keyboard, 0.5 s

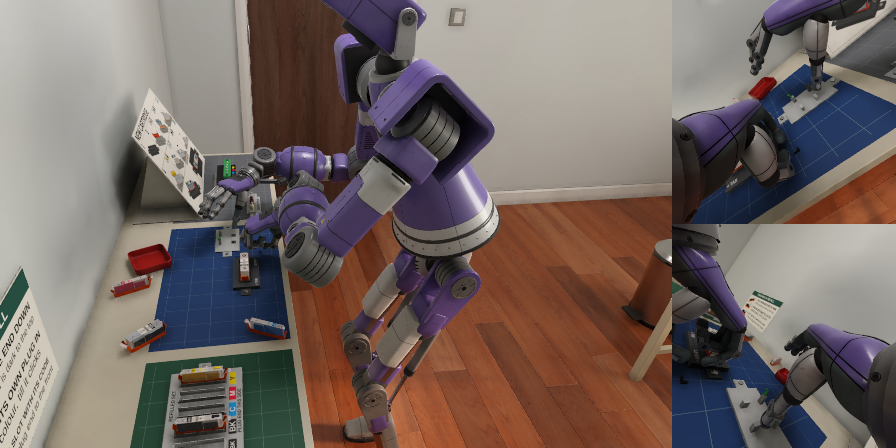R -273 699 1136, -32 77 -56, -38 -64 -66, 96, tips 15 -12 123, 21 106 124, 4 106 125, -13 107 122. L -170 754 1080, -7 100 0, 99 7 10, 4, tips 18 -33 106, 18 -61 108, 6 -43 74, -10 -40 66. Base. Camera 773, 2 52 85, 100 -4 0

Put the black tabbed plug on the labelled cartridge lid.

L> d1 f12 w5 q10 l1
